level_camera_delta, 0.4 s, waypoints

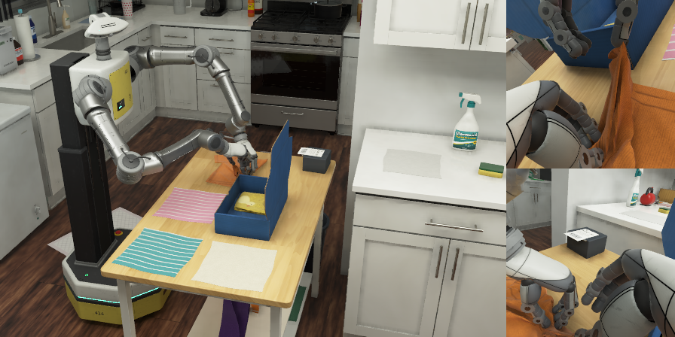R -65 1130 2309, 4 87 48, 98 -13 15, 29, tips 15 28 134, 24 73 135, 6 73 135, -11 74 131. L -38 1228 2389, -7 100 -7, -65 1 76, 5, tips 17 -42 133, 25 -63 135, 7 -63 134, -11 -60 132. Base. Camera 1245, 0 45 89, 100 0 0

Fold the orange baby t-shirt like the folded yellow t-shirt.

R500495497496499500507t499494500i500500500m500500500r500500500 L500511505502500500506t499505501i500499500m500500500r500501500 B500500500
